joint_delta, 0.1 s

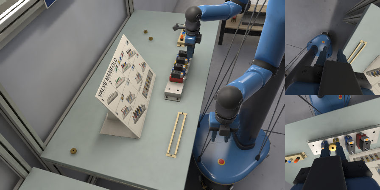R joints -25 -25 133 0 -107 -127, 256 -134 127, 0 0 -100, 47 88 0, 25. L joints 41 -11 125 0 -113 34, 284 393 140, 0 0 -100, 97 -26 0, 36. Torso joints 831. Base. Camera 564 875 953, -2 -68 -73, -99 12 -9

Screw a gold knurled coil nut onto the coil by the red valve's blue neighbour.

R502584458503458299475 L501499501500500499500 B500500500
